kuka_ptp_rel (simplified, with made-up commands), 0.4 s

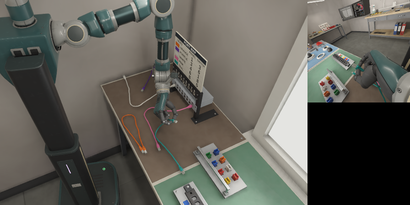R joints -32 108 -70 111 -79 46 66, -155 -516 1029, -62 -47 -63, -62 79 2, 1, tips 18 36 106, 18 59 108, 6 45 63, -10 44 56, -22 42 51. Torso joints 879. Base. Camera -835 -306 1908, 67 -12 -73, -18 -98 0

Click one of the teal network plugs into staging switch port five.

PTP_REL {A1 -3.44, A2 10.55, A3 7.45, A4 12.85, A5 -7.98, A6 8.72, A7 10.37}
GRIP(0.0)
SET_thumb({thumb_x -0.2, thumb_y -1.3, thumb_z 0.5})
SET_index({index_x -0.4, index_y 1.2, index_z 1.1})
